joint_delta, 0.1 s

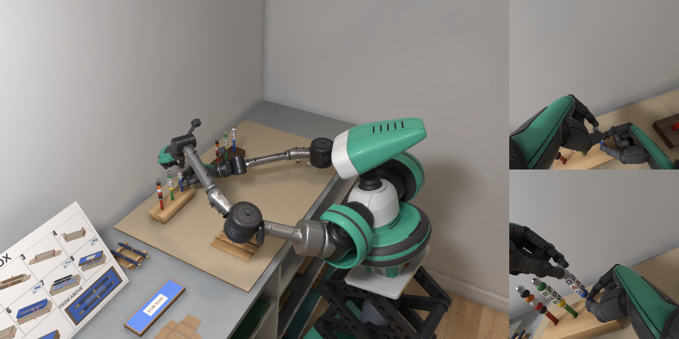R joints 108 -7 -93 50 45 -22 126, 722 265 76, 17 91 -36, 98 -18 1, 0, tips 17 36 124, 17 55 125, 7 45 63, -10 43 56, -22 42 51. L joints 130 46 -93 63 97 -67 39, 722 274 170, 8 -40 -91, -98 -21 1, 2, tips 15 -35 125, 16 -59 126, 7 -45 63, -10 -42 56, -22 -41 52. Torso joints 122. Base. Camera -313 1120 1092, 51 -63 -58, -78 -63 1

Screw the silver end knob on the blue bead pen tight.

R501502501504497498502500t501517494i502485494m500500500r500500500l500500500 L541501449585370471771502t500501500i500498500m500500499r500500499l501500501 B500500500
